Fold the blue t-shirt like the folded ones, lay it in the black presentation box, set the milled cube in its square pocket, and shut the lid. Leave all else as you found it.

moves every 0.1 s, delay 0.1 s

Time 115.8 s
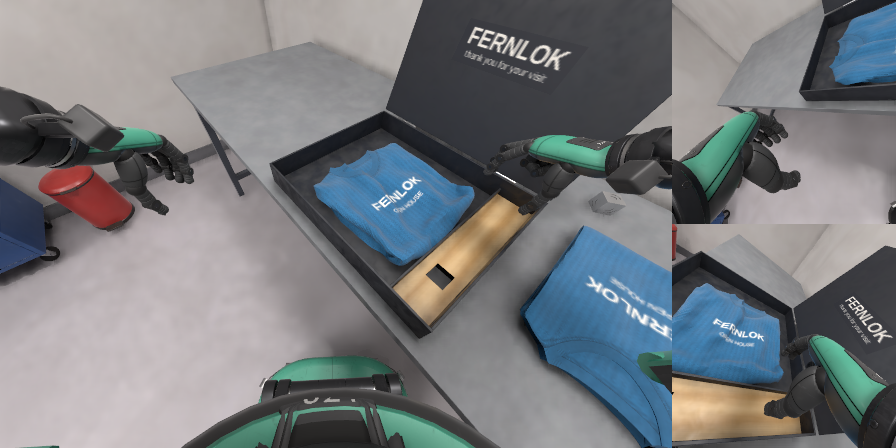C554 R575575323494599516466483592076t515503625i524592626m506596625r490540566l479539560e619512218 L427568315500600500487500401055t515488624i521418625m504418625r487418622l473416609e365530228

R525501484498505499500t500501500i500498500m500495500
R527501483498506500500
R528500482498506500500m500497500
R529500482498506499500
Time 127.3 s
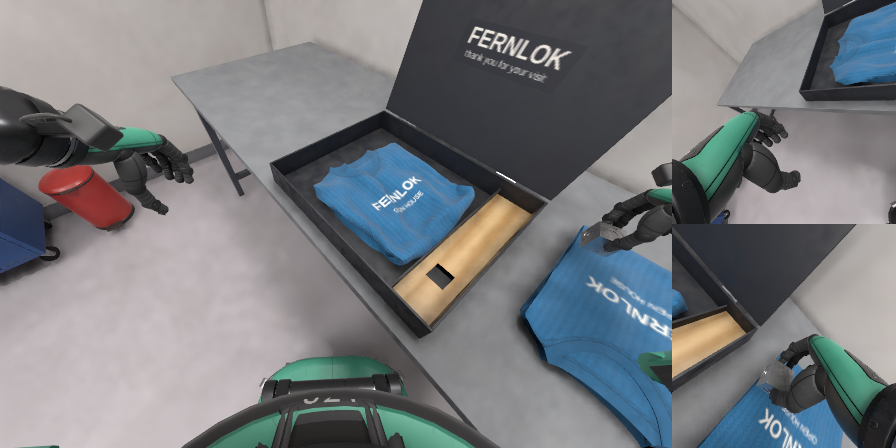C555 R620585305500600500555500583035t515520625i524570625m506570625r490542556l478542551e612503206 L427568315500600500487500401055t515488624i521418625m504418626r487418622l473416609e365530228

hold
hold
R500499501
B500500499
R499500502500499500500 B500501498
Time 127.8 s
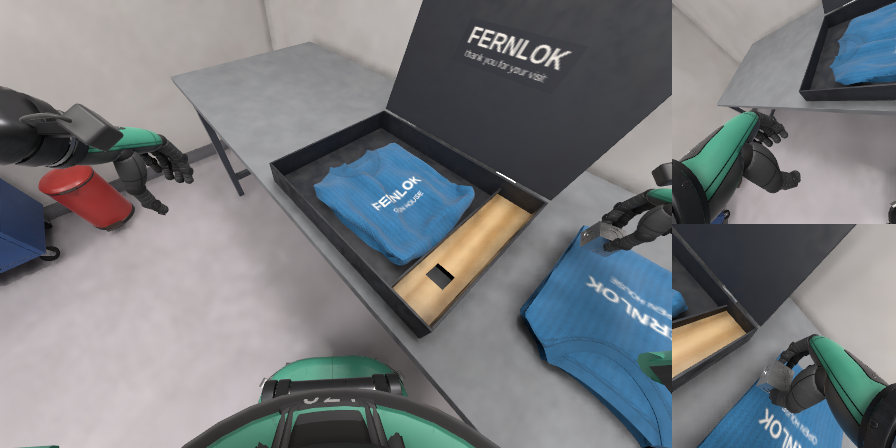C555 R620585305500600500555500583035t515520625i524570625m506570625r490542556l478542551e612503206 L427568315500600500487500401055t515488624i521418625m504418626r487418622l473416609e365530228

R498499502 B501501496
R498499503500499500500 B501501495
R498499505500499500500 B501502495
R498500505500499500500 B500502494
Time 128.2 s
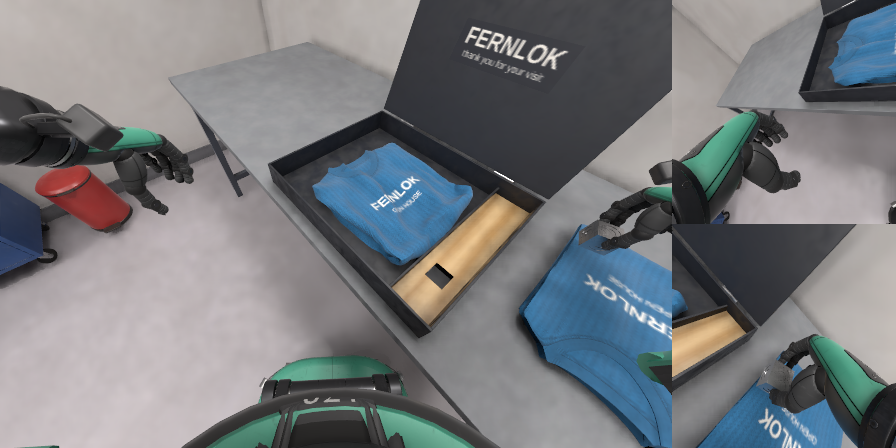C555 R619585306500600500554500584035t515520625i524570625m506570625r490542556l478542551e613504207 L427568315500600500487500401055t515488624i521418625m504418625r487418622l473416609e365530228

R496499505500498500500e504506503 B501502492
R497499506 B501502491
R497499507500498500500 B502503491
R496499508500498500500 B501503490
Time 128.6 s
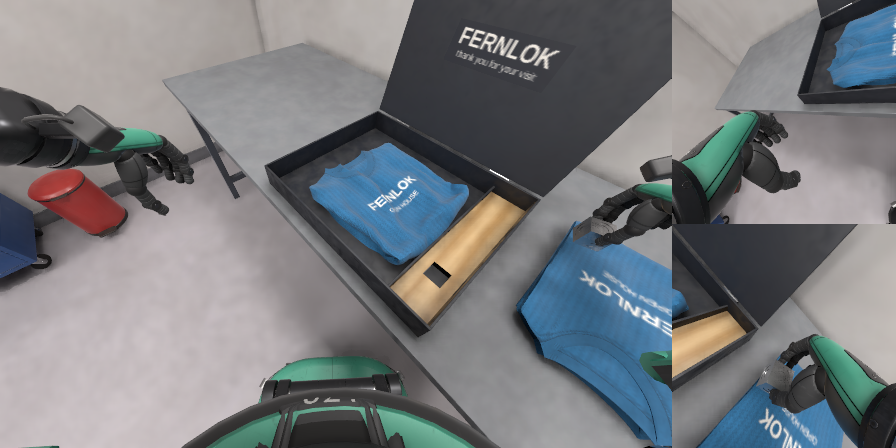C554 R618586309500600500552500585035t515520625i524570625m506570625r490542556l478542551e614506208 L427568316500600500487500401055t515488624i521418625m504418626r487418622l473416609e365530229

R496499508500498500500 B502504488
R495499509501497500500 B502504487
R494499510501497500500 B502504486
R494499511500497500500 B501504486
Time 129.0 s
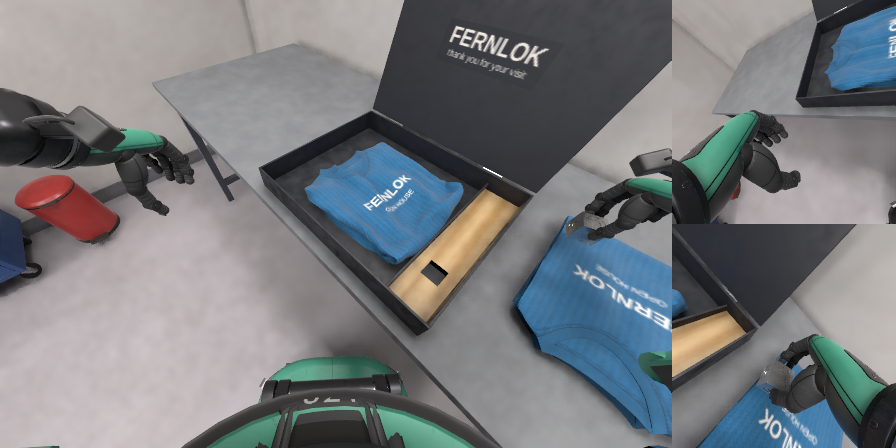C554 R616586312500600500549500587035t515520625i524570625m506570625r490542556l478542551e616508211 L427569316500600500487500401055t515488624i521418625m504418625r487418622l473416609e365530228

R495499510500497500500 B502505485
R494499511500497500500 B502505484
R492499512500497500500 B502505483
R492499513500497500500 B502505482
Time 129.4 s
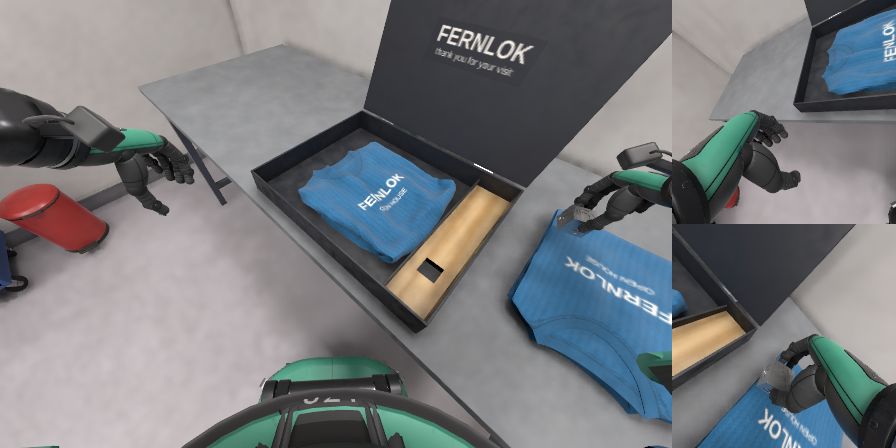C554 R614586317500600500545500589035t515520625i524570625m506570625r490542556l478542551e617510215 L427569316500600500487500401055t515488624i521418625m504418625r487418622l473416609e365530228

R493499512500496500500 B503505481
R492499513500496500500t501518496m500492498r500501499 B503505481
R491500513500496500500 B503506480
R490499514501496500500 B503507479
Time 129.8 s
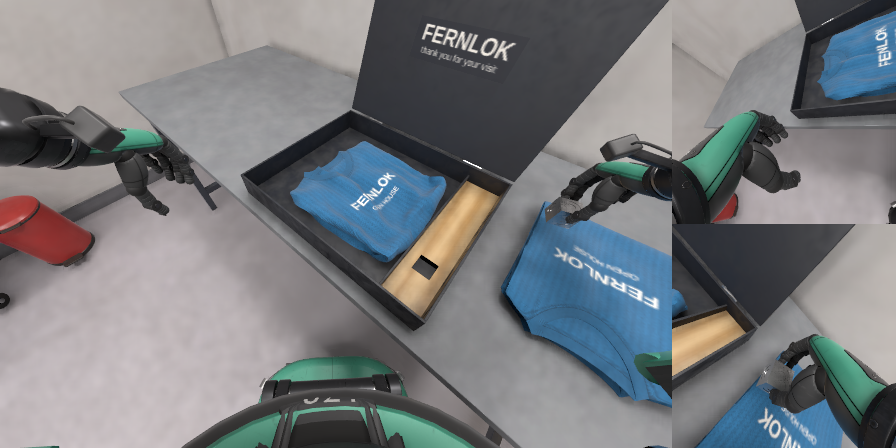C554 R611586322500600500541500591035t515520625i524570625m506570625r490542556l478542551e619513219 L427569316500600500487500401055t515488624i521418625m504418626r487418622l473416609e365530228

R489499514501496500500 B503507479
R489499514500496500500 B503506479
R489499514500496500500 B503506478
R489499515500495500500 B503506477
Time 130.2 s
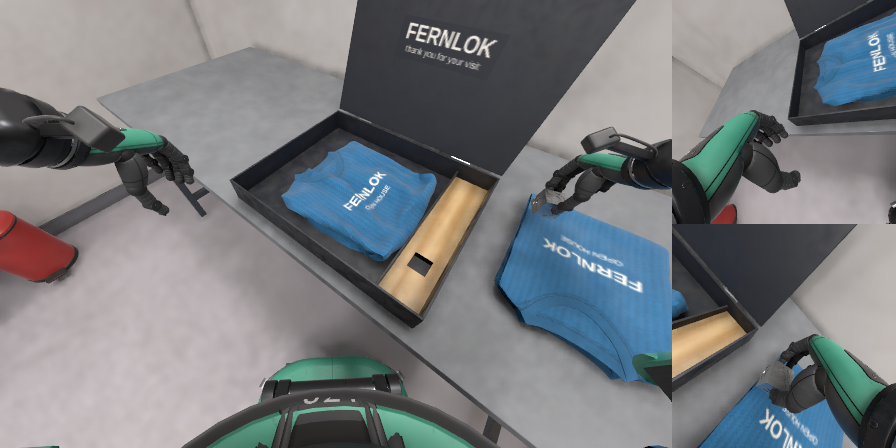C554 R607586328500600500535500594035t515520625i524570625m507570625r490543556l478542551e621517225 L427569316500600500487500401055t515488624i521418625m504418625r487418622l473416609e365530228

R488499515500495500500 B503507476
R488499515500495500500 B503507476
R487499515501495500500 B503508476
R486499515501495500500 B503507475
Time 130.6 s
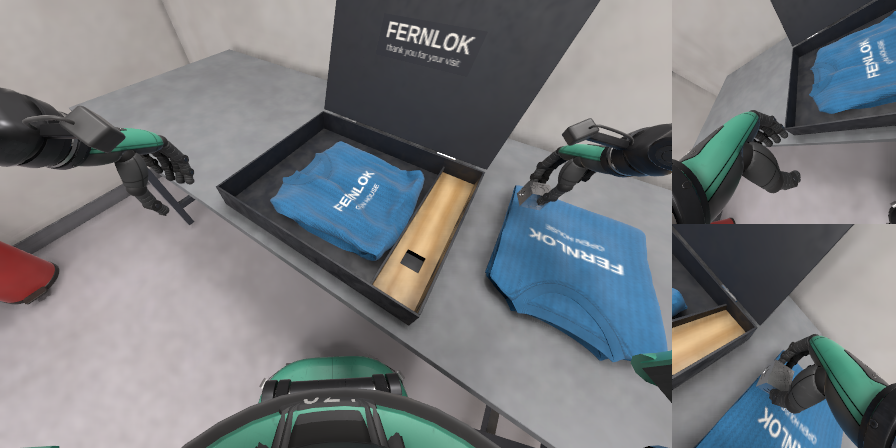C554 R602586334499600500529500596035t515520625i524570625m507570625r490543556l478542551e622522230 L427569315500600500487500401055t515488624i521418625m504418625r487418622l473416609e365530228

R486499514500495500500 B504507474
R486499515500495500500 B504507475
R486499515500495500500 B504508475
R484499515500495500500 B503508474
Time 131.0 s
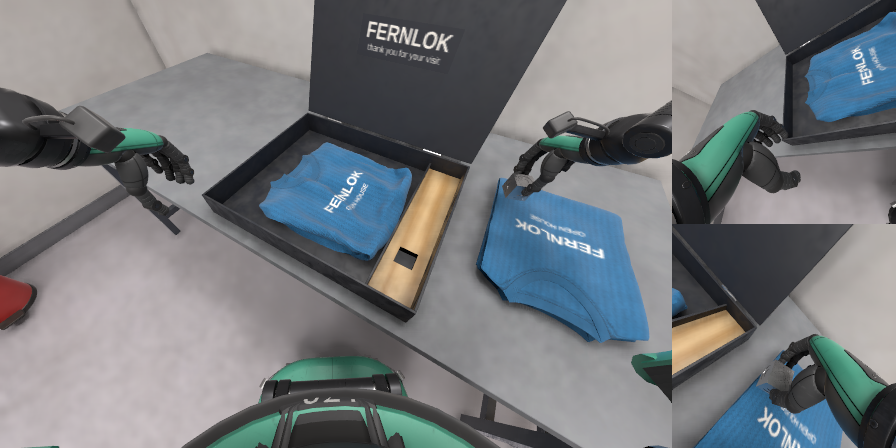C554 R596586340499600500521500598035t515520625i524570625m507570625r490543556l478542551e622528237 L427569316500600500487500401055t515488624i521418625m504418626r487418622l473416609e365530228

R484498514501495500500 B503508474
R484499513501495500500 B503508474
R485499513500495500500 B504507474
R484500514500495500500 B504507473
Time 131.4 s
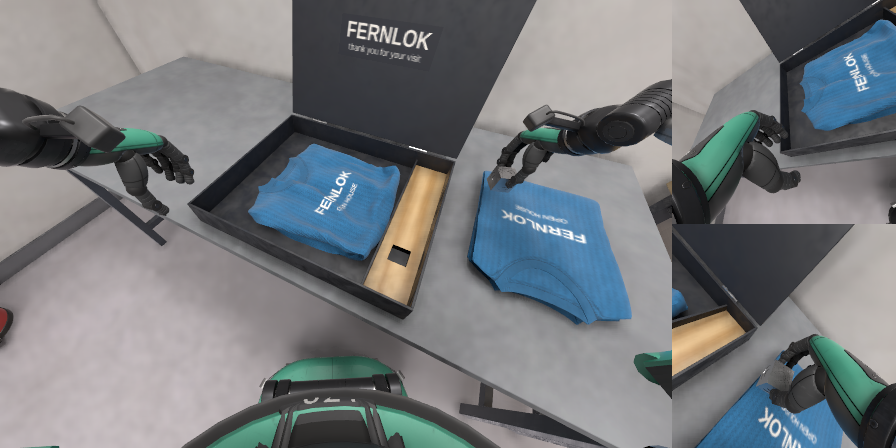C554 R589586346499600501514500599035t515520625i524570625m507570625r490543556l478542551e621534244 L427569316500600500487500401055t515488624i521418625m504418625r487418622l473416609e365530228

R483500514500495500500 B504508473
R483499513500495500500 B504508473
R482498512500495500500 B504508474
R483499512501495500500 B503508474
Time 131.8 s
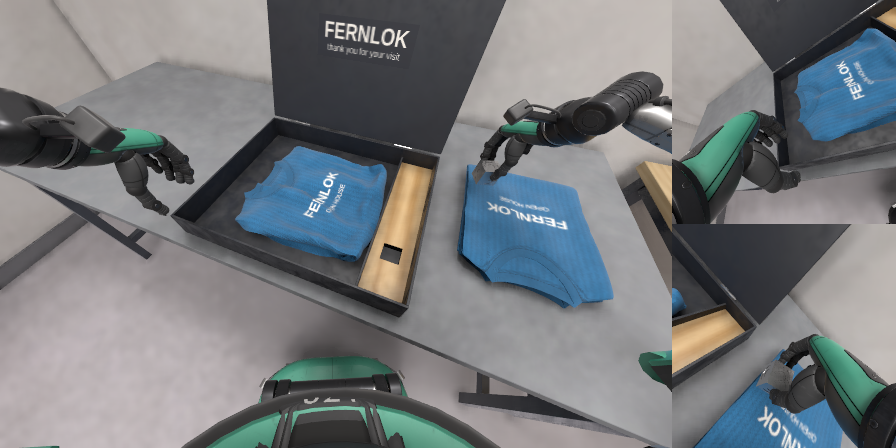C554 R582586352499600500507500600035t515520625i524570625m507570625r490543556l478542551e618540251 L427569315500600500487500401055t515488624i521418625m504418625r487418622l473416609e365530228

R483500512501495500500 B503508474
R483499511500495500500 B504507474
R482499511500495500500 B504507475
R483499511500495500500 B503507475
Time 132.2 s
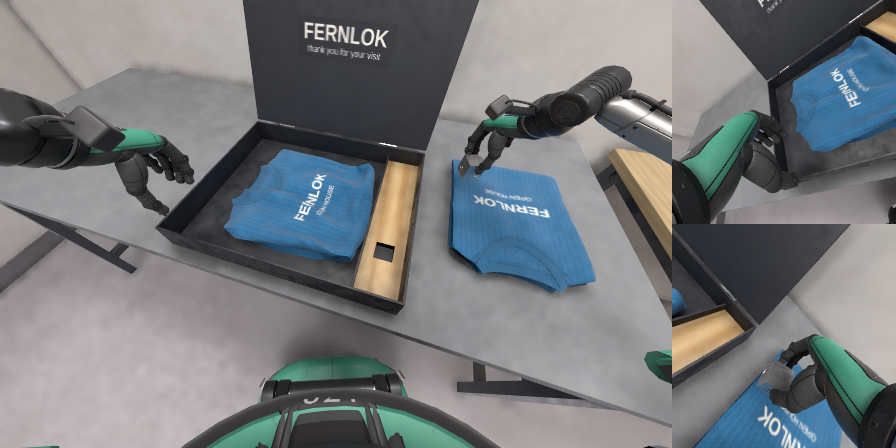C554 R575586357499600500499500600035t515520625i524570625m507570625r490543556l478542551e616544257 L427569316500600500487500401055t515488624i521418625m504418625r487418622l473416609e365530229

R482499510500495500500 B503508475
R483498509501495500500 B503507475
R482499509501495500500 B503507476
R483499509500495500500 B503507476
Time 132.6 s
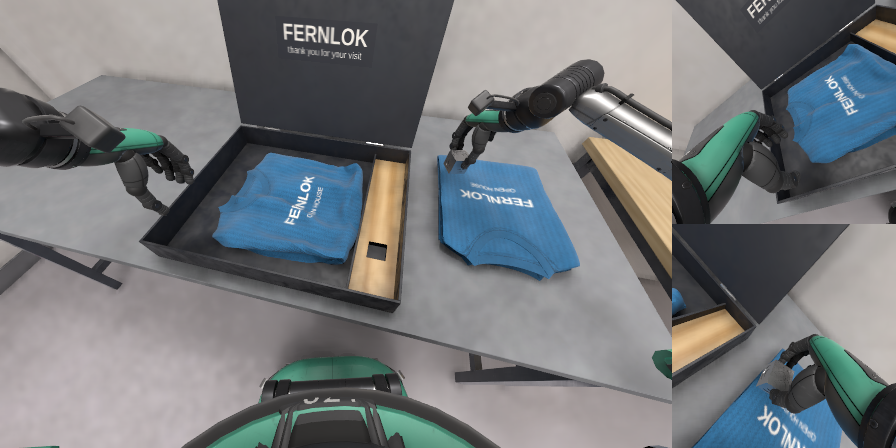C554 R568586361499600500492500600035t515520625i524570625m507570625r490543556l478542551e612547263 L427569316500600500487500401055t515488624i521418625m504418625r487418622l473416609e365530228

R484500508500496500500 B504507477
R483499507500496500500 B504507477
R483499507500496500500 B503507478
R484499507500496500500 B502506478
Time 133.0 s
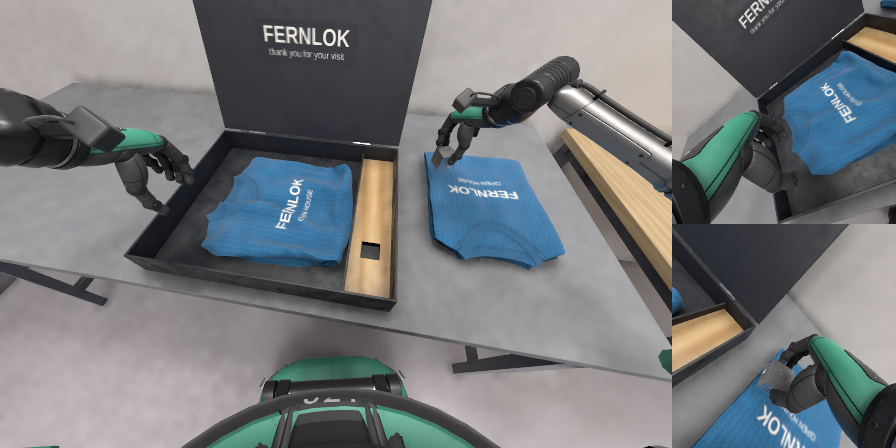C554 R561586365500600500486500599035t515520625i524570625m507570625r490543556l478542551e608550268 L427569315500600500487500401055t515488624i521418625m504418625r487418622l473416609e365530228

R484499506500496500500 B503506479
R486499505500496500500 B503506480
R485499506500496500500 B503506481
R485499506501496500500 B502505481
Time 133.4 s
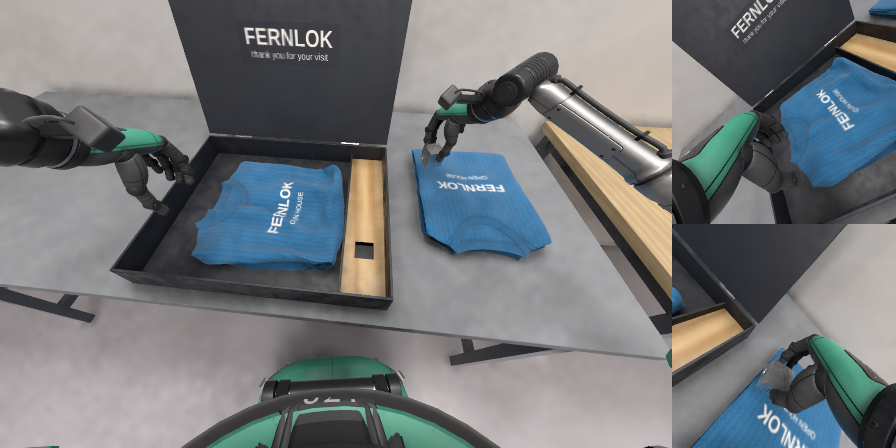C554 R554586368499600500480500598035t515520625i524570625m507570625r490543556l478542551e604552273 L427569316500600500487500401055t515488624i521418625m504418626r487418622l473416609e365530228

R486499504501496500500 B502505482
R488499503500497500500 B502505483
R488498504500497500500 B503505483
R488499504500497500500 B503505484
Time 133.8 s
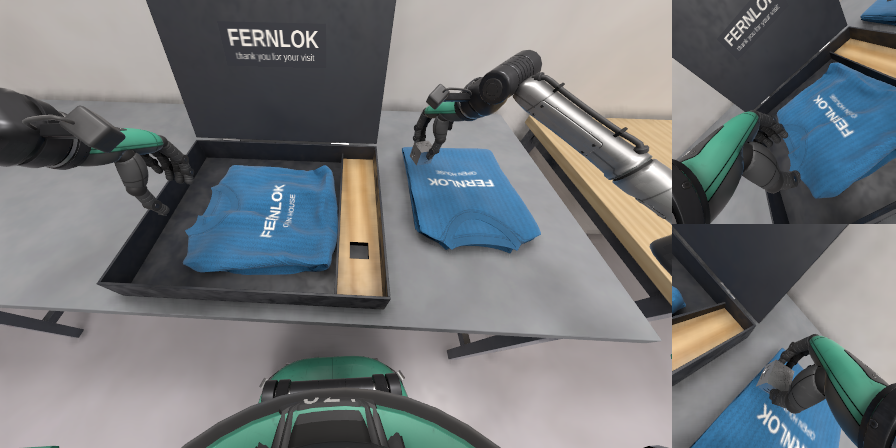C554 R548586370500600500475500597035t515520625i524570625m507570625r490543556l478542551e601553277 L427569316500600500487500401055t515488624i521418625m504418625r487418622l473416609e365530228

R487499504500497500500 B502505485
R489499503500497500500 B501504486
R490498502500497500500 B502504487
R491499501 B502503488
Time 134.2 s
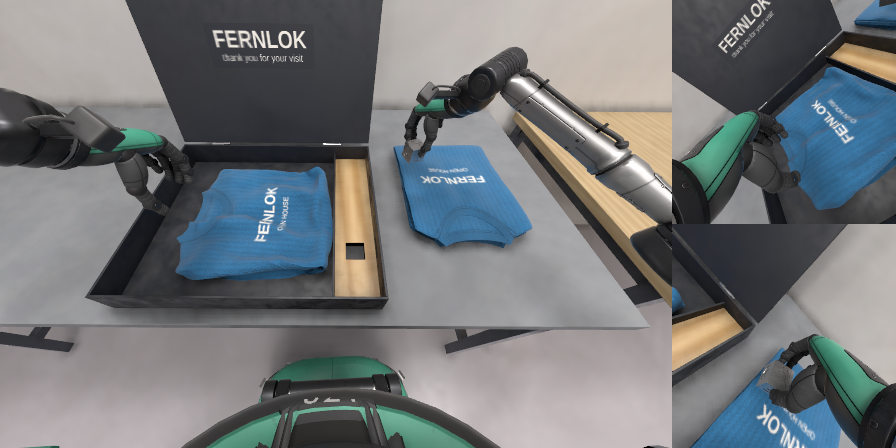C555 R544586371500600500470500596035t515520625i524570625m507570625r490543556l478542551e598553279 L427569315500600500487500401055t515488624i521418625m504418625r487418622l473416609e365530228

R491500502500498500500 B501503489
R492500502500498500500 B501503490
R493499501501498500500 B502503490
R493498501501498500500e498497504 B501503491
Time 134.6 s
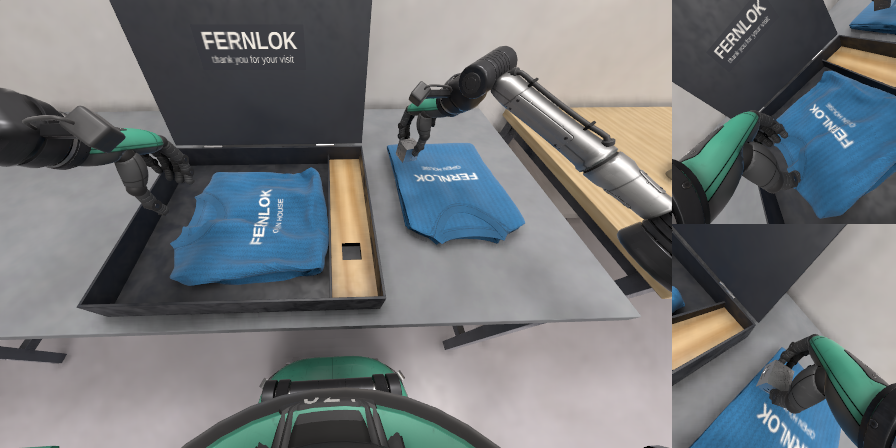C554 R540586372500600500467500595035t515520625i524570625m507570625r490543556l478542551e596554281 L427569315500600500487500401055t515488624i521418625m504418625r487418622l473416609e365530228

R494499502 B501502493
R496499501500499500500 B501502494
R496499500 B501501495
R497500500 B500501496
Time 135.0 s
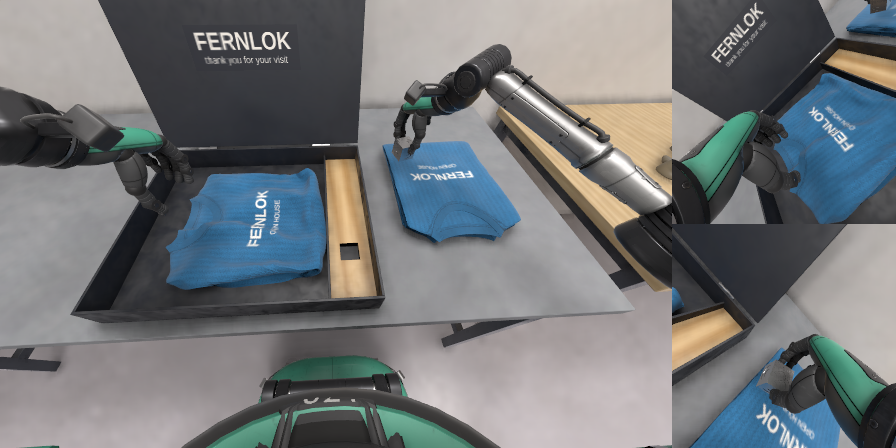C554 R537585373500600500465500594035t515520625i524570625m507570625r490543556l478542551e595553282 L427568315500600500487500401055t515488624i521418625m504418626r487418622l473416609e365530228

R498498500500499501500 B500501497
R499499500
B500500499
hold
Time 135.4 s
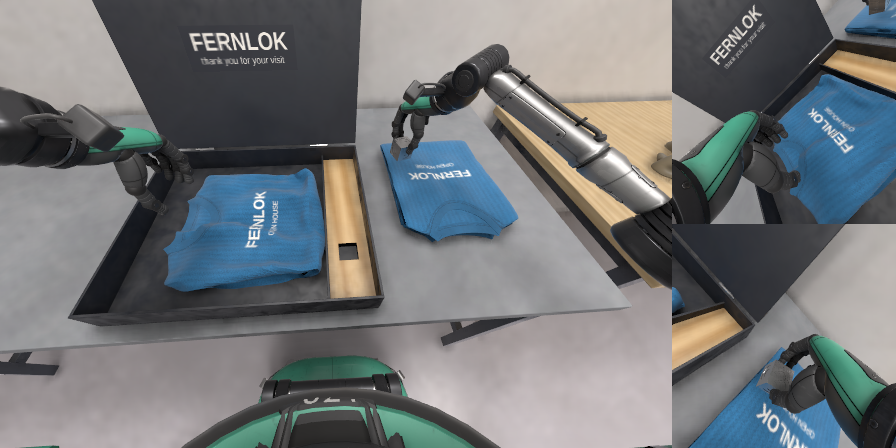C554 R537585373499600500464500593035t515520625i524570625m507570625r490543556l478542551e594553283 L427568315500600500487500401055t515488624i521418625m504418625r487418622l473416609e365530228

hold
hold
hold
R496499494500501500500
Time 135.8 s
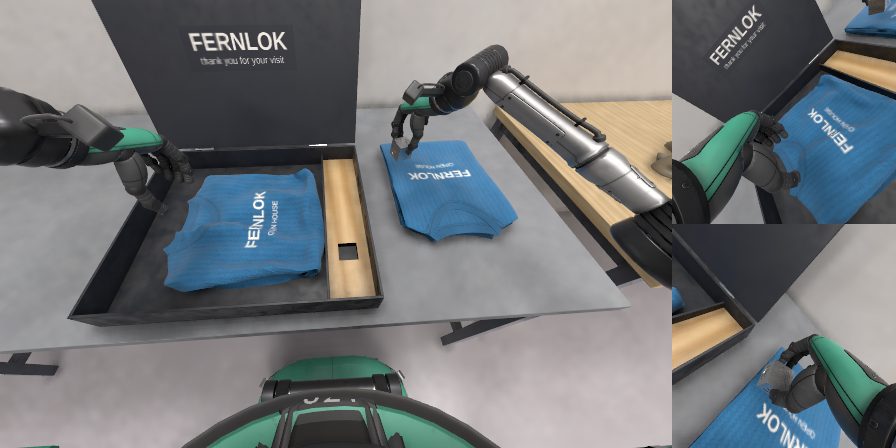C555 R536586373499600500464500593035t515520625i524570625m507570625r490543556l478542551e594553283 L427568315500600500487500401055t515488624i521418625m504418625r487418622l473416609e365530228

R492499488500502500500
R489499484500502500500
R487499482500502500500
R485499480500503500500
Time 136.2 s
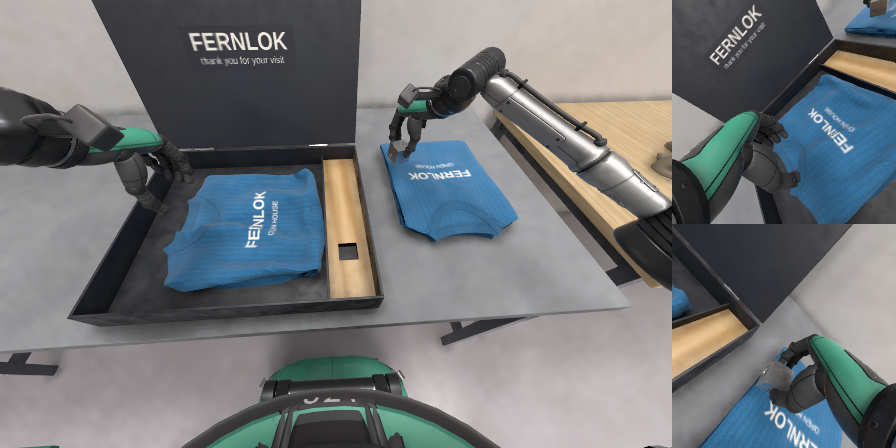C555 R534586369499600500466500594035t515520625i524570625m507570625r490543556l478542551e595554282 L427568315500600500487500401055t515488624i521418625m504418625r487418622l473416609e365530228

R485499479500503500500t502518495i500492498m499492497
R484499477500503499500
R484499475499504499500
R482499473499504500500
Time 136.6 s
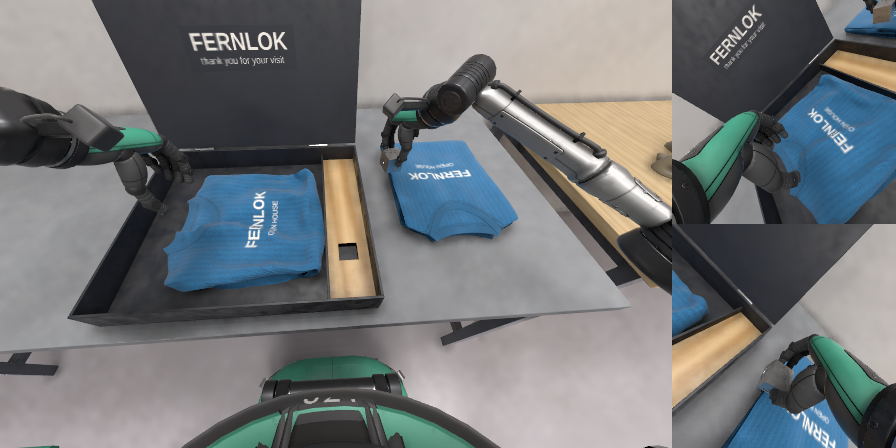C555 R528586360500600501470499596035t516520624i524570625m506570625r490543556l478542551e596555280 L427568315500600500487500401055t515488624i521418625m504418626r487418622l473416609e365530228

R482499472500504500500
R482499470500504500500
R482499470499504500500
R481500469499504500500
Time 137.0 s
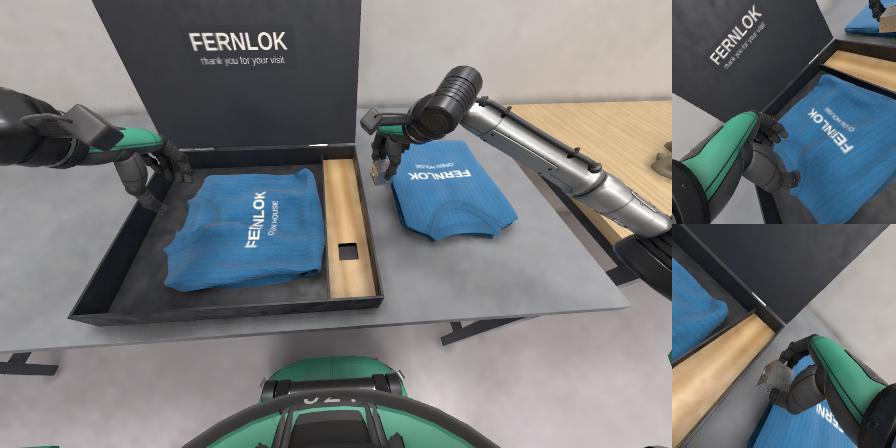C555 R520585349500600501476499597035t516520624i524570625m506570625r490543556l478542551e596556279 L427568315500600500487500401055t515488624i521418625m504418626r487418622l473416609e365530228

R481500468500504499500e495502504
R481501467500504499500
R481501467499505500500
R481503467499505500500
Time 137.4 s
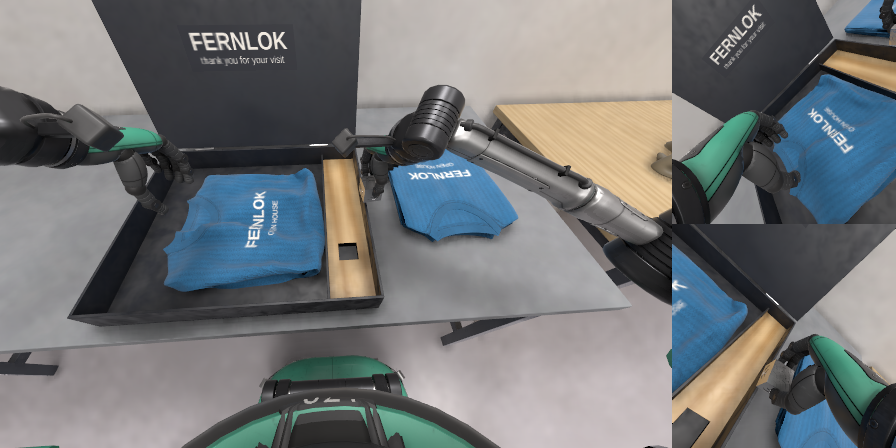C555 R513586335500600501482499598035t516520624i524570625m506570625r490543556l478542551e594558280 L427568315500600500487500401055t515488624i521418625m504418625r487418622l473416609e365530228

R483503468500504500500
R485504470500504500500
R487505473499503500500
R490505476499503500500
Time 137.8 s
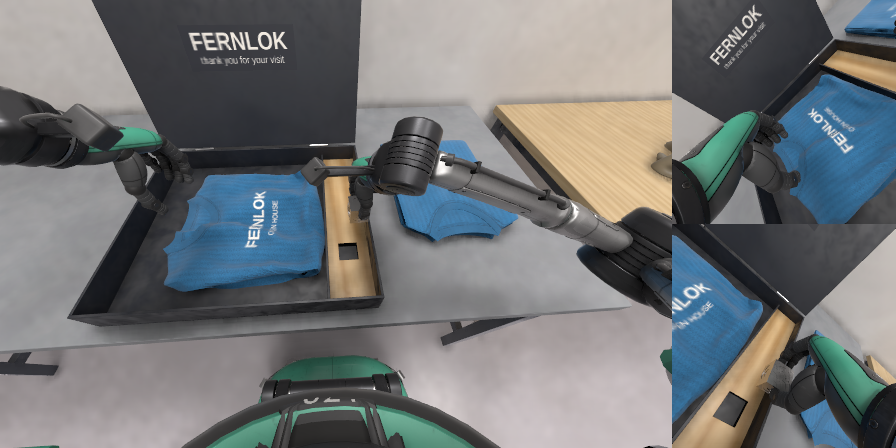C555 R506587322500600501489499599035t516520624i524570625m506570625r490543556l478542551e590562282 L427568315500600500487500401055t515488624i521418625m504418626r487418622l473416609e365530228

R492506479500503500500
R494509483500502500500
R496513486
R498516489e501504496
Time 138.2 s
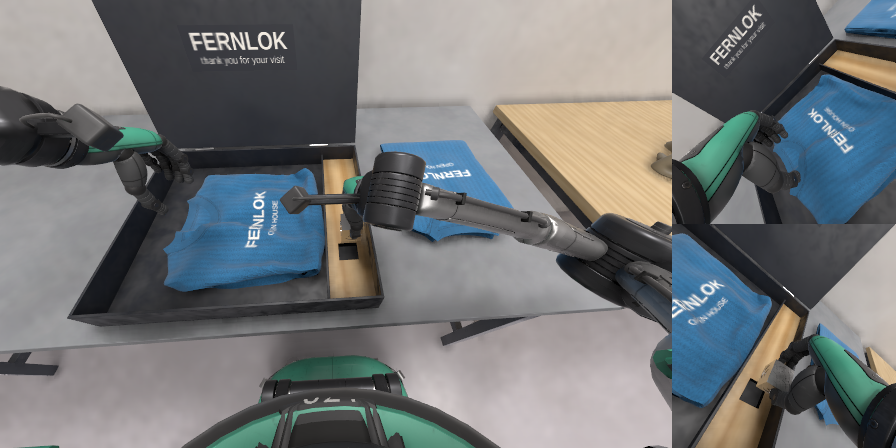C555 R502590313500600501493499600035t516520624i524570625m506570625r490543556l478542551e586565283 L427568315500600500487500401055t515488624i521418625m504418625r487418622l473416609e365530228

R499516491e502503496
R500509495
R500503498
hold
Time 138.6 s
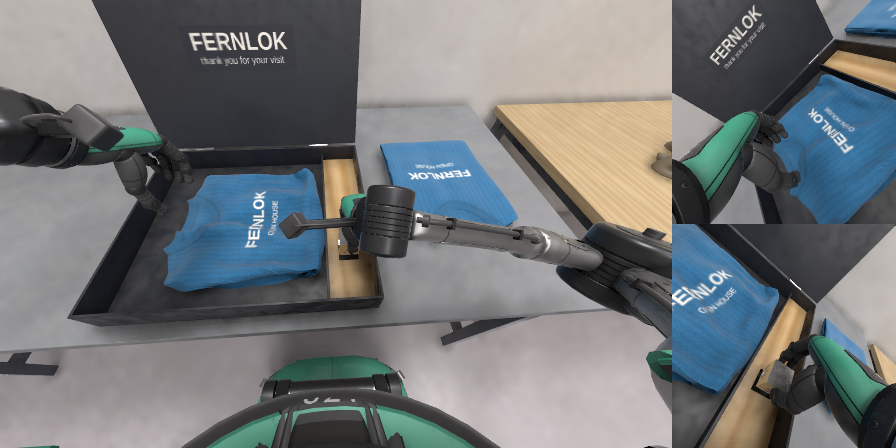C555 R501596310500600500493500600035t516520624i524570625m506570625r490543556l478542551e587567281 L427568315500600500487500401055t515488624i521418625m504418625r487418622l473416609e365530228

hold
hold
hold
R501499499
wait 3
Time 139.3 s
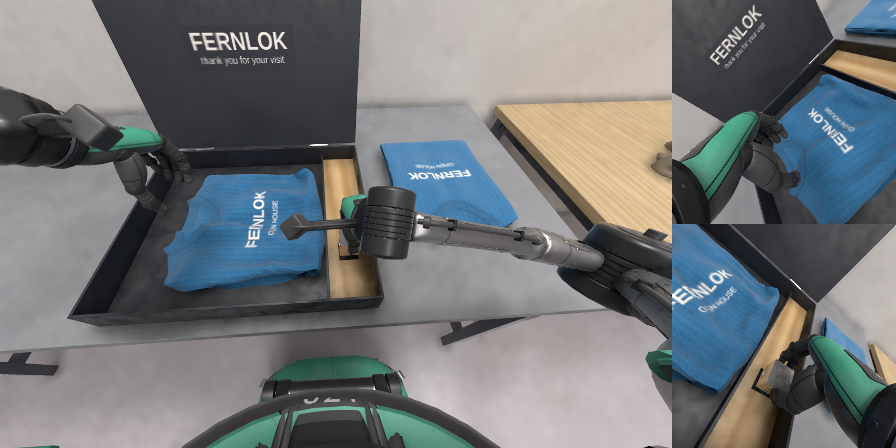C555 R502596309500600500493500600035t516520624i524570625m506570625r490543556l478542551e587567281 L427568315500600500487500401055t515488624i521418625m504418626r487418622l473416609e365530228

R500501500
R500503500
R500505499
R500505499
R500505499
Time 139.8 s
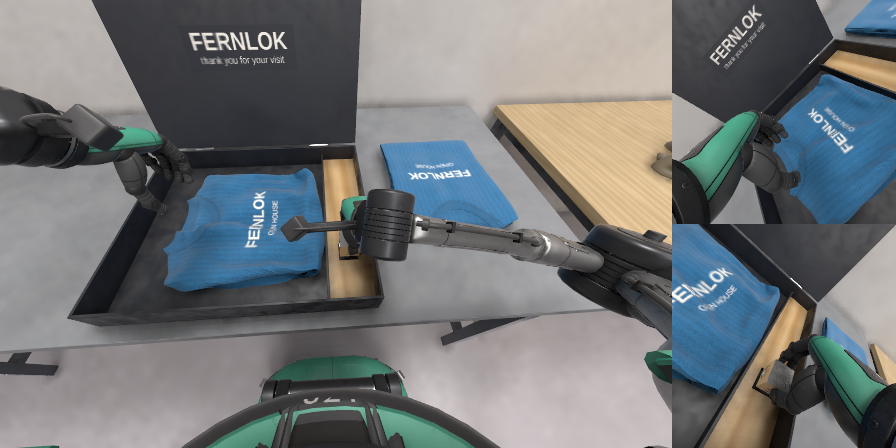C555 R502598309500600500493500600035t516520624i524570625m506570625r490543556l478542551e587568280 L427568315500600500487500401055t515488624i521418625m504418626r487418622l473416609e365530228

R500504500
hold
hold
hold
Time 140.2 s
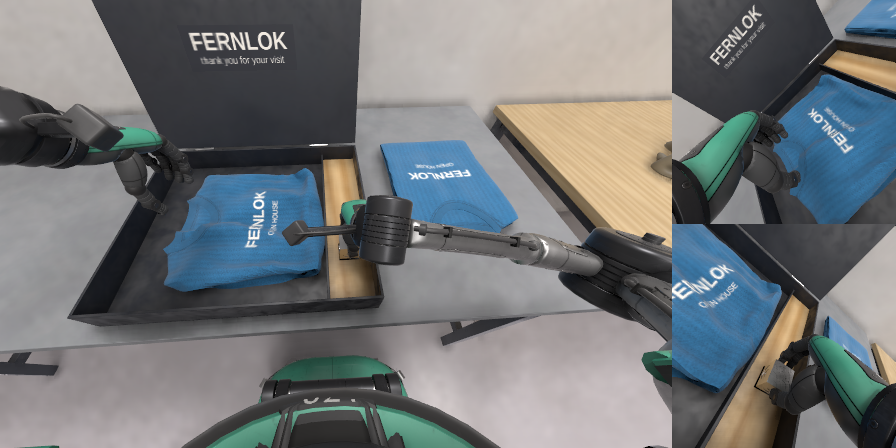C555 R502599309500600500493500600035t516520624i524570625m506570625r490543556l478542551e587568280 L427568315500600500487500401055t515488624i521418625m504418626r487418622l473416609e365530228

R500500499
R500501500
R500503500t501517496i498491498
R500503500
R500503499
